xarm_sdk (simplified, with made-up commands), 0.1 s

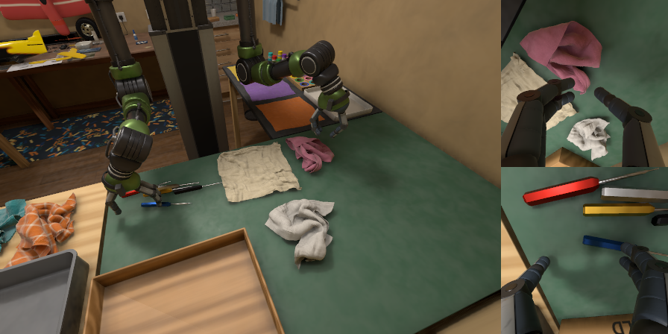R 466 -279 34, 0 0 -100, 4 100 0, 105, tips 0 -61 145, 12 60 147, -12 60 147. L 466 364 142, 0 0 -100, 77 64 0, 28, tips 0 23 145, 12 -22 146, -12 -22 147. Base. Camera 985 -63 600, -69 21 -70, 32 95 -4
right.set_servo_cartesian([465.9, -279.3, 34.1, 179.8, -0.1, 178.0])
right.set_gripper_position(705)
right.move_thumb(0.0, -61.4, 145.3)
right.move_index(11.5, 60.4, 146.8)
right.move_middle(-11.5, 60.4, 146.8)
left.set_servo_cartesian([465.8, 364.1, 142.2, -179.9, 0.1, 129.7])
left.set_gripper_position(190)
left.move_thumb(0.0, 23.2, 145.3)
left.move_index(11.5, -22.3, 146.4)
left.move_middle(-11.5, -21.8, 146.5)
base.move(0.0, 0.0, 0.0)

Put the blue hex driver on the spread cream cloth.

right.set_servo_cartesian([467.0, -255.9, 39.1, 179.8, -0.1, 178.0])
right.move_thumb(0.0, -61.2, 146.0)
right.move_index(11.5, 60.6, 146.8)
right.move_middle(-11.5, 60.7, 146.7)
left.set_servo_cartesian([465.7, 364.1, 142.2, -179.8, 0.1, 129.7])
left.set_gripper_position(192)
left.move_index(11.5, -22.9, 146.5)
left.move_middle(-11.5, -21.7, 146.6)
base.move(0.0, 0.2, 0.0)
